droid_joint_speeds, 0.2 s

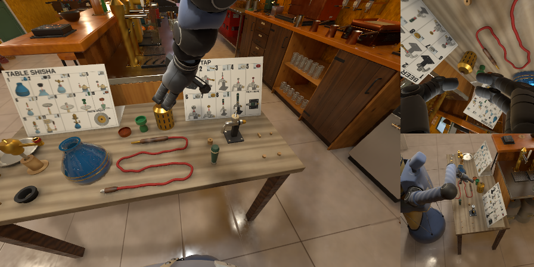R joints 135 21 -103 134 -58 -5 56, 596 107 265, 52 33 -79, -79 54 -29, 32, tips 0 -28 159, 15 26 160, -15 27 160. Torso joints 481. Head 2 45. Camera 136 -1 539, 71 3 -71, 4 -100 0

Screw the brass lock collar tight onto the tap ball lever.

[0.00, 0.00, 0.00, 0.00, 0.00, 0.00, 0.00, 0.79, 0.000, 0.000, 0.000, 0.000, 0.000, 0.000, 0.000, 0.000, 0.000, 0.000, 0.00, 0.00]
